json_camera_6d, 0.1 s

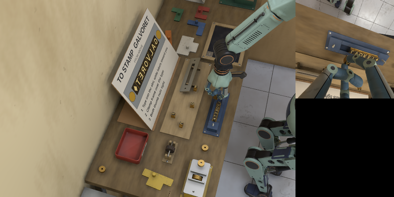R 288 -22 1660, 3 58 81, -49 72 -49, 22, tips 0 28 103, 12 7 146, -13 7 147. Base. Camera 1422, -2 -58 -81
{"arm": {"position": [0.288, -0.022, 1.660], "rotation": [0.869, 0.387, -0.310, -0.494, 0.716, -0.492], "gripper": 0.022, "thumb": [0.000, 0.028, 0.103], "index": [0.012, 0.007, 0.146], "middle": [-0.013, 0.007, 0.147]}, "base": [0.000, 0.000, 0.000]}

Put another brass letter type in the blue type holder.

{"arm": {"position": [0.303, -0.019, 1.664], "rotation": [0.947, 0.243, -0.210, -0.320, 0.778, -0.541], "gripper": 0.007, "thumb": [0.000, 0.028, 0.103], "index": [0.004, 0.006, 0.142], "middle": [-0.006, 0.007, 0.144]}, "base": [0.000, 0.000, 0.000]}
